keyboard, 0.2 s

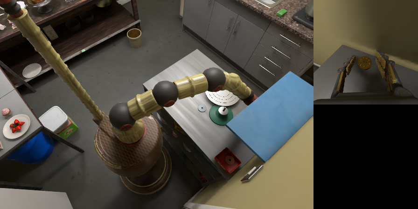R 681 1101 421, 66 53 -52, -52 -17 -83, 70. Base. Camera 1146, -5 88 47, 100 6 0

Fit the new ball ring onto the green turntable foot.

> d1 f12 s1
